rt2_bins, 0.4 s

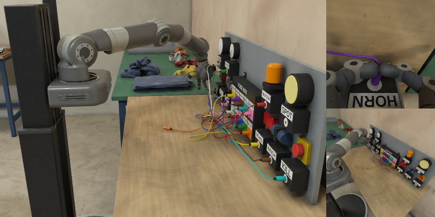R 674 563 42, 25 13 -96, -12 99 10, 0, tips 0 -15 158, 30 108 169, 0 8 159, -30 114 166. Base. Camera 291 -1255 573, 6 95 -32, 100 -7 -1

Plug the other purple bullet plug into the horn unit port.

0 135 128 128 128 128 128 255 128 127 128 128 131 125 128 129 129 128 129 127 128 128 128
